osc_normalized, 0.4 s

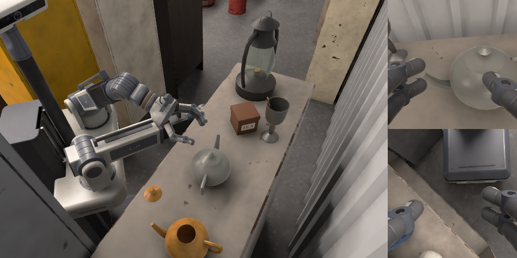R 444 -70 958, -45 -12 -88, -3 99 -12, 59, tips 0 -39 146, 12 37 147, -12 37 147. L 435 -358 1440, 71 -55 -44, -67 -72 -18, 58, tips 0 40 145, 12 -35 147, -12 -34 146. Camera 300 -900 2069, 15 65 -74, 96 -27 -4

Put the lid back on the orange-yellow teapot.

[0.000, 0.000, 0.000, 0.000, 0.000, 0.000, 0.05, 0.000, 0.000, 0.000, 0.000, 0.000, 0.000, 0.000, 0.000, 0.000, -0.541, -0.273, -0.141, 0.016, -0.101, -0.440, 0.41, 0.000, -0.083, -0.011, 0.000, 0.051, -0.008, 0.000, 0.045, -0.005]
